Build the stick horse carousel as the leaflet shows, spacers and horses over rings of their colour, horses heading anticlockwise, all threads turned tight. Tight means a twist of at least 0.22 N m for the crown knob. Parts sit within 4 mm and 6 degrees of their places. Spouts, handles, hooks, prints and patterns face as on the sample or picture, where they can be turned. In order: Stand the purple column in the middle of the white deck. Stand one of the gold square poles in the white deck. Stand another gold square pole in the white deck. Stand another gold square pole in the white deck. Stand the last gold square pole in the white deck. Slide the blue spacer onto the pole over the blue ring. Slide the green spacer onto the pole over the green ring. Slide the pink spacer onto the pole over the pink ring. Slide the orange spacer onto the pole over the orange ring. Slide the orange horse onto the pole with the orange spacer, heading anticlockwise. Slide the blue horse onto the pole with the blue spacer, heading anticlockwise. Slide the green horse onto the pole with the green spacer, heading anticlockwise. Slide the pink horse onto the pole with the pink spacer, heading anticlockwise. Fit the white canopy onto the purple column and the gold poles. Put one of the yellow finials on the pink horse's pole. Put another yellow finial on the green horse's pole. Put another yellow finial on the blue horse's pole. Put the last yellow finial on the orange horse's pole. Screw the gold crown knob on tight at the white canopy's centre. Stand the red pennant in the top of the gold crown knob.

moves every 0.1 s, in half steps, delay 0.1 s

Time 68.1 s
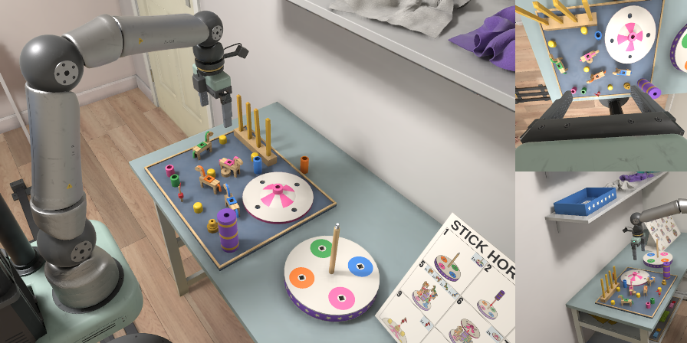C542 R466665491500600500556500417110e407590425

hold
R502502496
R501506489500502500460
R503518466500504500460
R507534440500508500484
R511544417500512500500
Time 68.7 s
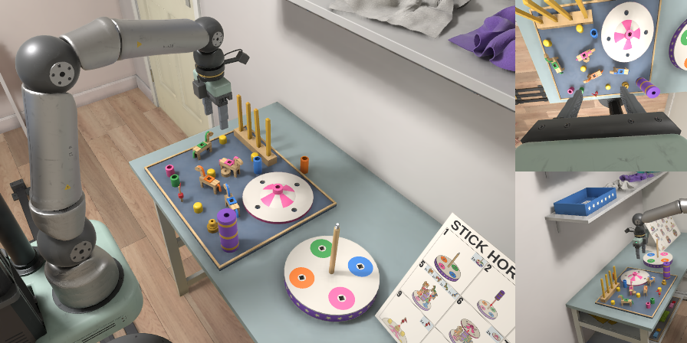C542 R467668486500600500554500416064e406590423

R511552404500514500500
R511556399500514500500
R511556399500514500500
R513556397500514500500
R513556397500514500500
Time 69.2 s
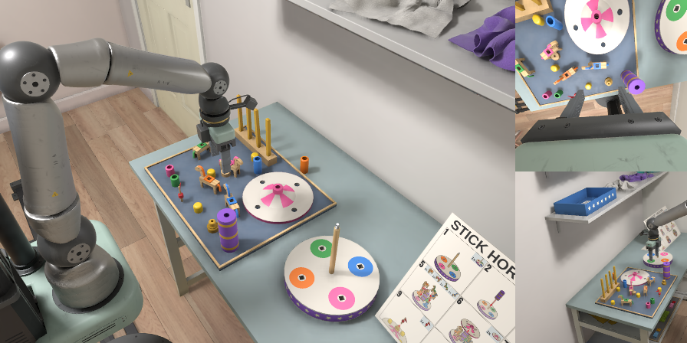C542 R470681462500600500543500410064e402588413

R511552404499512498500
R509546414499512498500
R507534437498510501500
R504518465
R501508486
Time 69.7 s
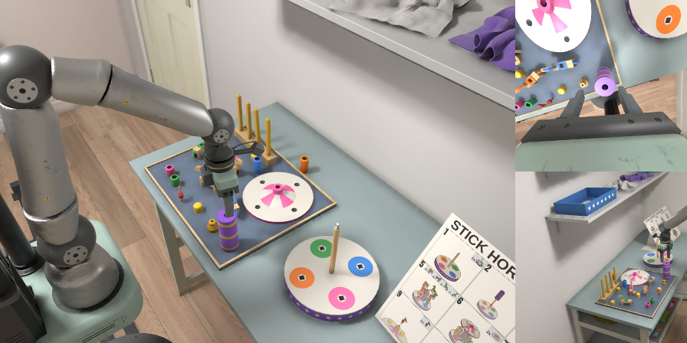C542 R473694437499600500532500405064e401587410

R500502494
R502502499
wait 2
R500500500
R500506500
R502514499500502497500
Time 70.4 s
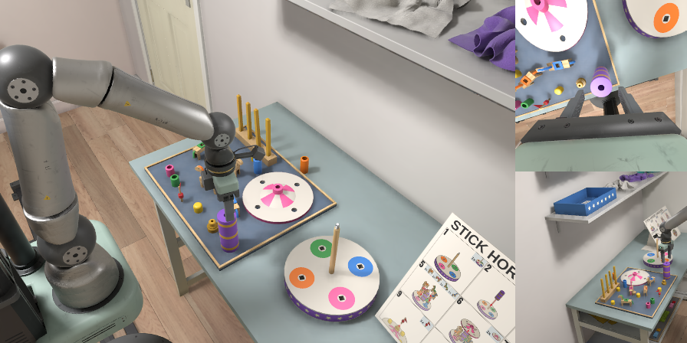C542 R473695436500600500532500405064e402587410

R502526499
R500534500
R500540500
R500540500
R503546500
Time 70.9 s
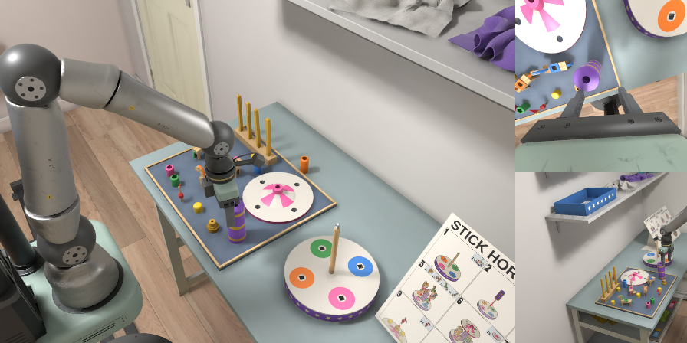C542 R473701436501600501532501405064e404588411

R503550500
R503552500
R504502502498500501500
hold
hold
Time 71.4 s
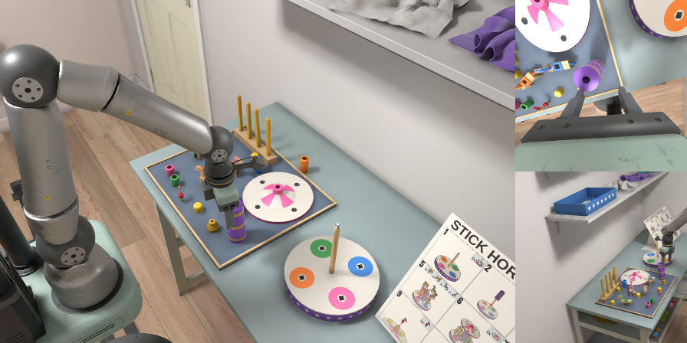C542 R473701437500600507533507406064e404588410

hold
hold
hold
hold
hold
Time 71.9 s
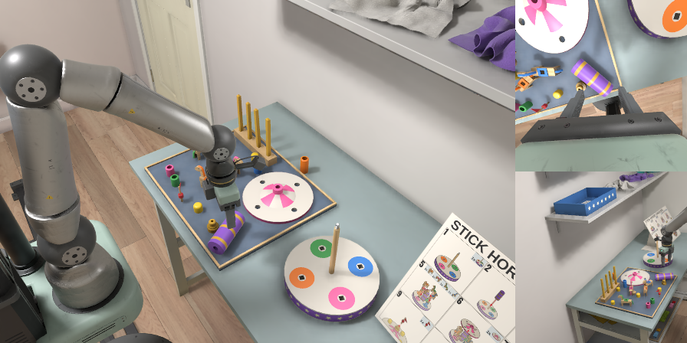C542 R473701436500600504532504406064e405588411

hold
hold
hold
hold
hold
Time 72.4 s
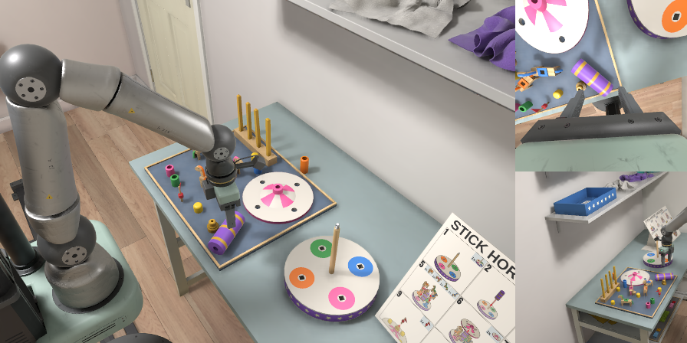C542 R473701436500600504533504406064e405588411

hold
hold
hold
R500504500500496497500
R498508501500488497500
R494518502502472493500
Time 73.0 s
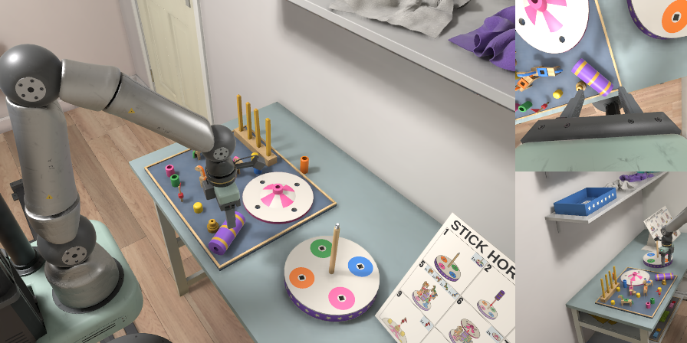C542 R473702436501600504534504406064e404588411

R491530502504454489500
R487534503506438485500
R487536506507430484500
R487534503508436485500
R488532502508446488500
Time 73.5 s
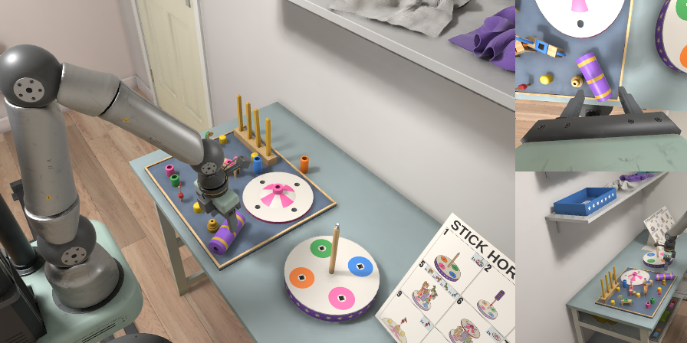C542 R471709437508599511573501431064e404588411

R491522502505464493500
R497510503503482497500
R498504501
R500502500500498500500
hold
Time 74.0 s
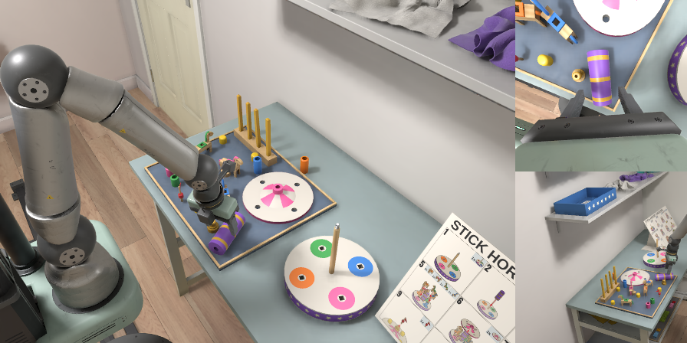C542 R469714438510598518589499455064e406588411

hold
hold
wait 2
R499510498
R499520498
R499530498501500502500
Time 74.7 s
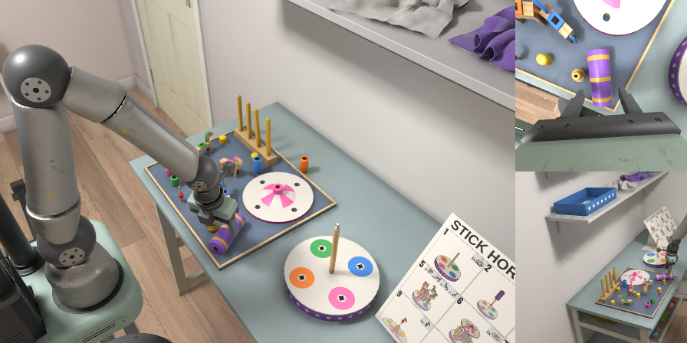C542 R469716438510598518589499455064e407588411

R499534498
R500538500
R498536501
R500530500
R500522500
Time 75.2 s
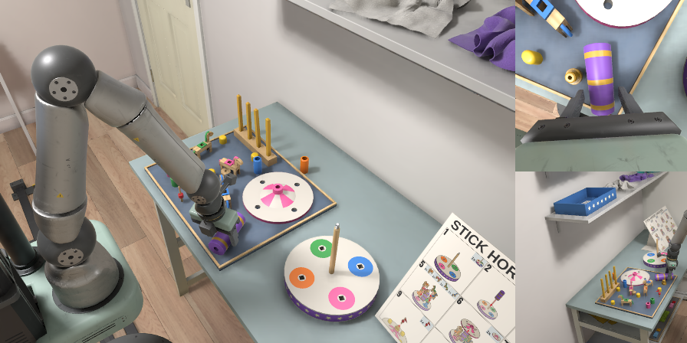C542 R468725437509598518589500455064e416591415

R500514500
hold
hold
R500498500500498500460
R500500500500498500460
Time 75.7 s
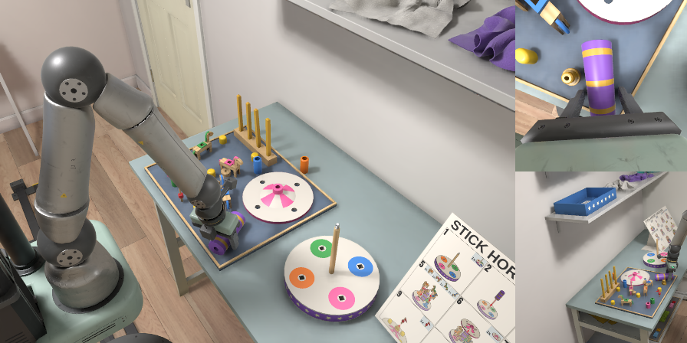C542 R469727437509598519589500455064e419592416

R500500500500500500460
R500500500500500500490
R500500500500500500490
R500500500500500500490
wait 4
R500496500e501494502
R500482500e501480502
R500466500e500466500
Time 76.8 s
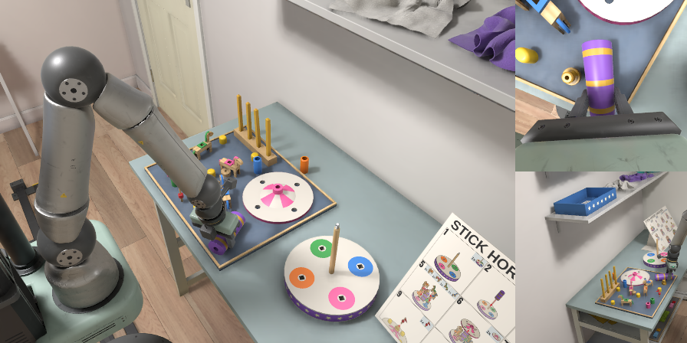C542 R468727437509598519590500456043e419591416

R500454500e493456498
R500448500e487454498
R500450500e490456498
R500456500e496458498
R500464500e503460500
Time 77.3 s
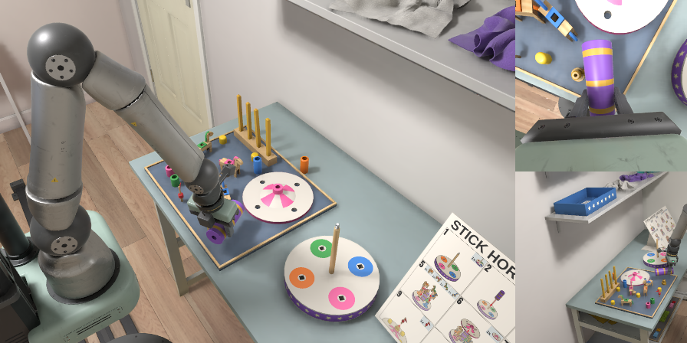C542 R468715437509598519590500456043e417580415

R500476500e515466503
hold
hold
hold
hold
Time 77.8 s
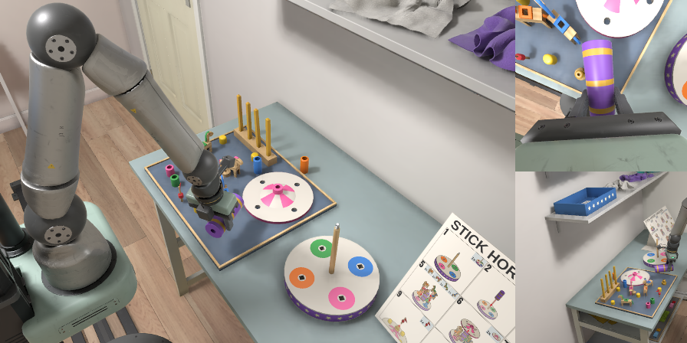C542 R468710437509598518590500456043e420574416

hold
R507490496496496501500
R519478492488490505500
R536462480476482512500
R552446472465474514500
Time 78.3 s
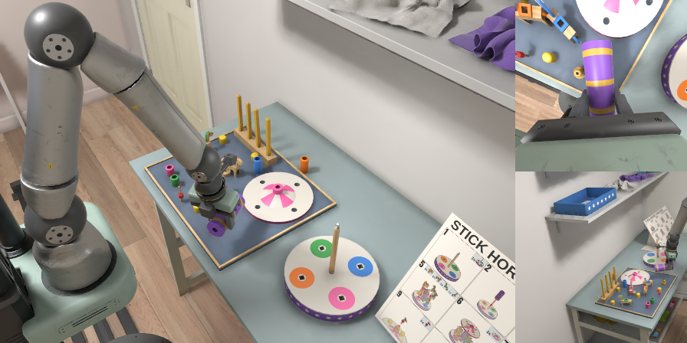C542 R470708437507599515591500459043e418574417

R560438465458472512500
R561434464455472512500
R564434464455470509500
R567436464454470507500
R570436465453468503500
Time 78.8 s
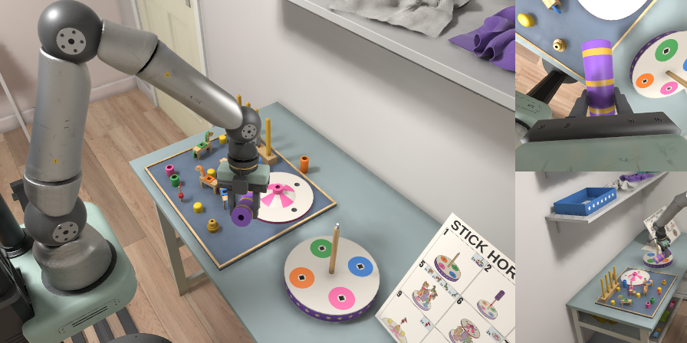C542 R486692428496597477599500484043e421576425

R572440465452466502500
R574440464449466499500
R578442465449466496500
R579440467451466492500
R579440467451466489500
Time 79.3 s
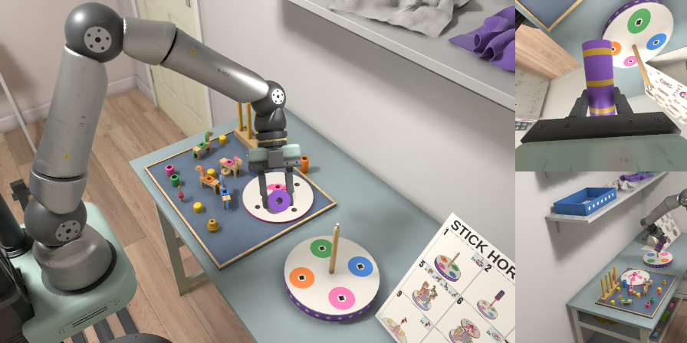C542 R506675418509577437599500515043e427581435

R581438468450466484500e507518539
R582442470452466483500e505520540
R580456474455466481500e511524538
R574472476459468480500
R552488485470476483500
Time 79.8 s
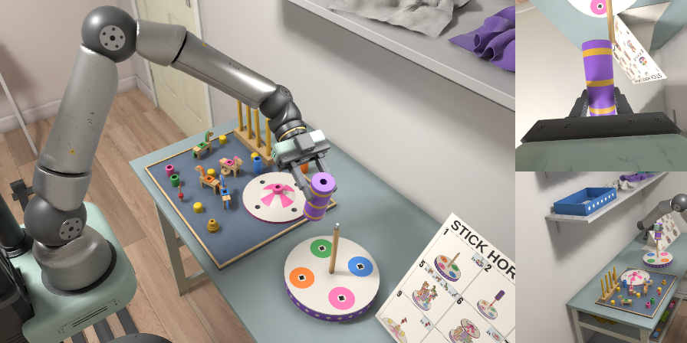C542 R528659409541539418590500544043e430587444

R529498491482486491500
R513502494492494496500
R506502498
R502502499499498498500
hold
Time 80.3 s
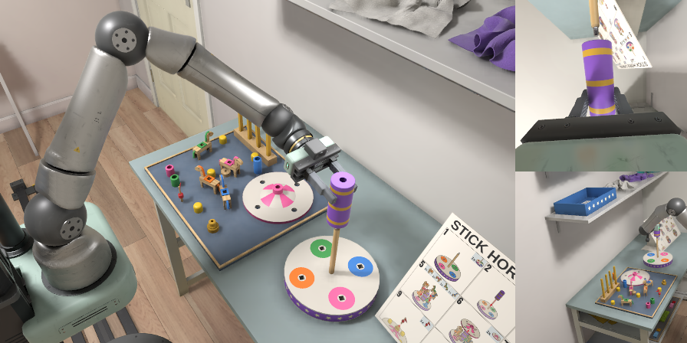C542 R537657407554522419584500555043e432591449

R499500498
hold
hold
R500500500
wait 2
R501508502498502501500
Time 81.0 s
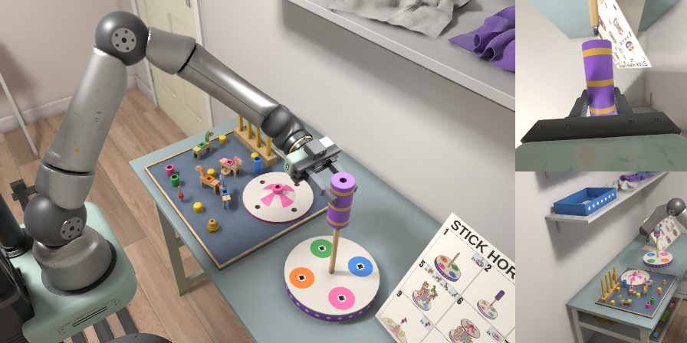C542 R537657407554522419583500556043e432591449

R500516503498504501500
R500518503
R501516502
R501520502
R501524502
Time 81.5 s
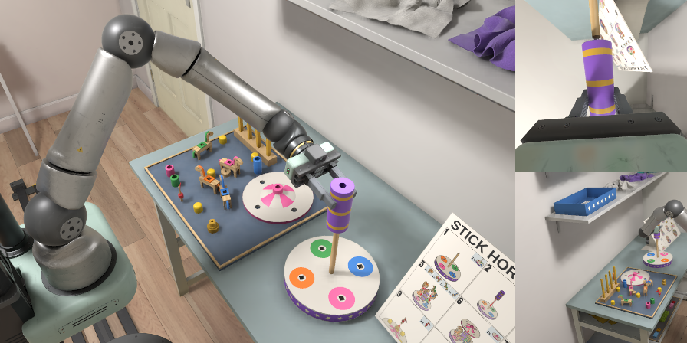C542 R537662407553521418584500554043e434593451

R500530500
R500538500
R498550501
R498560501
R500564500
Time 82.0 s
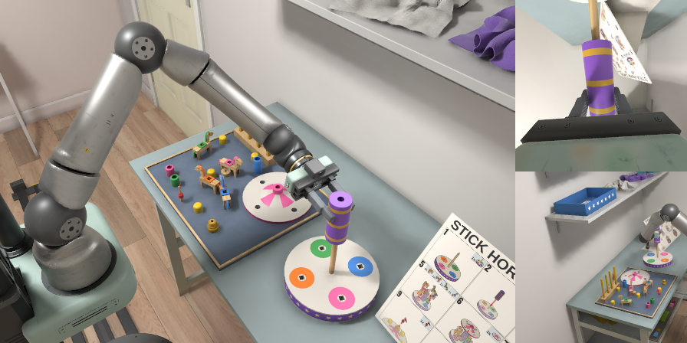C542 R537671407553521418584500554043e438599455

R500562500501500502500
R500562500
R500564500
R498564501
R498562501
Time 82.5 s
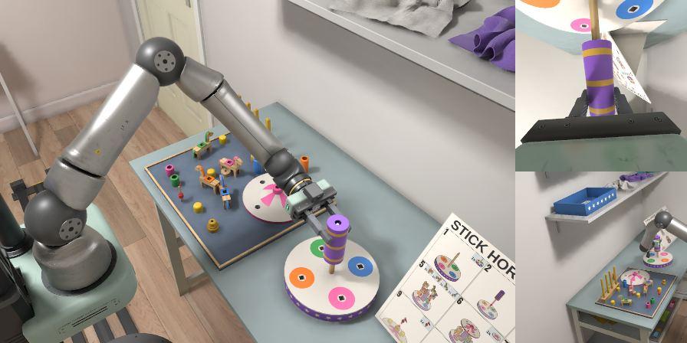C542 R537690407553522418584501554043e445609461

R500558503
R500550500
R500536500
R500520500
hold
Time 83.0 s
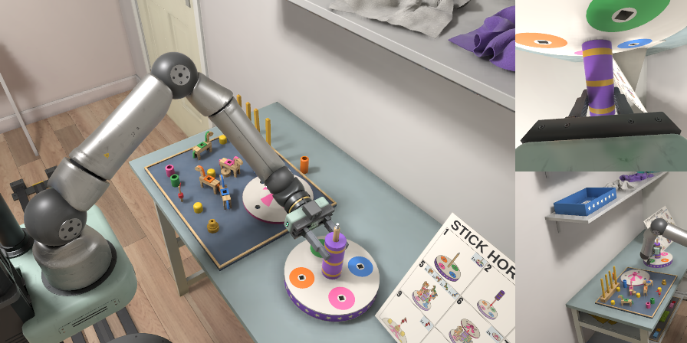C542 R537703407553522418584501554043e450620465

hold
hold
R500504500501500502516
R500502500
hold
R500498500
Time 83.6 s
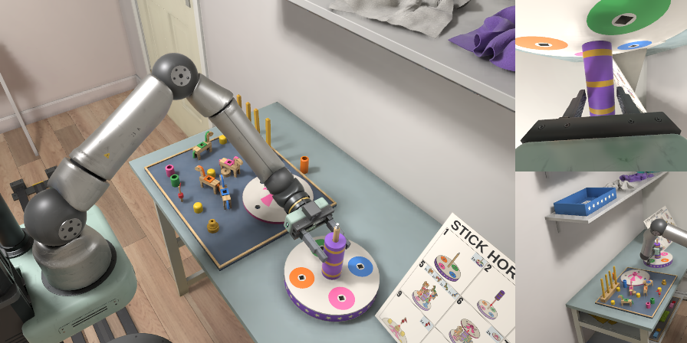C542 R537704407553521418584501554059e450621465

hold
hold
hold
hold
R494496508
R487494519
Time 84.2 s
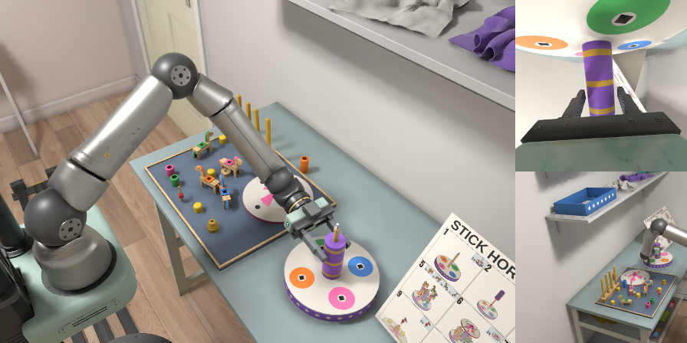C542 R537704407553522418584501554059e450620465

R477490535
R472488544
R475490539
R485494526
R493498511
